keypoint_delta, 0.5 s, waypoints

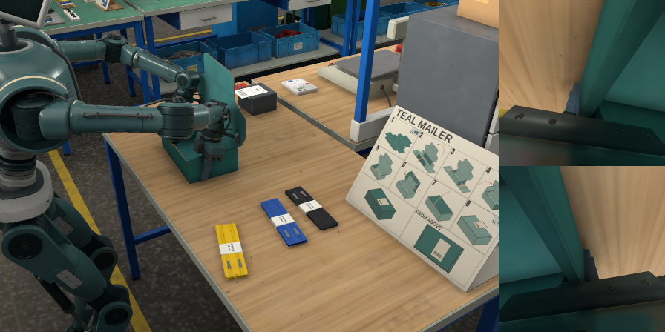R -153 830 1279, -23 96 -12, 45 -1 -89, 9. L -272 821 1505, -29 95 -15, 45 0 -89, 10. Base. Camera 849, -1 53 85, 100 1 0

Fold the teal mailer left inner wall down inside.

R504515502486494482478494498 L503528500497498500501499491 B500500500
